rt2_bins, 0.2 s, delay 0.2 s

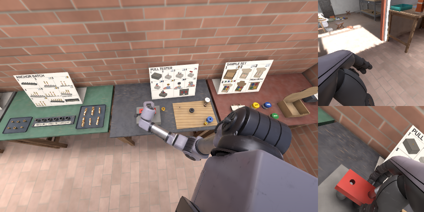R 463 -327 926, 1 1 -100, 60 -80 0, 38, tips 15 21 124, 23 74 125, 5 74 125, -13 74 122, -33 69 109. L 231 327 981, 50 12 -86, 35 -94 7, 96, tips 15 12 123, 26 -105 124, 5 -106 125, -16 -106 122, -40 -102 103. Base. Head -59 63. Camera 192 -54 1748, 23 -39 -89, -86 -51 0

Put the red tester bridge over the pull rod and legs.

0 128 128 127 128 128 128 194 126 113 136 129 138 132 128 134 130 128 131 129 128 128 128 128 128 128 128 128 128 0 128 128 128 128 128 128 128 128 128 128 128 128 128 128 128 128 128 128 128 128
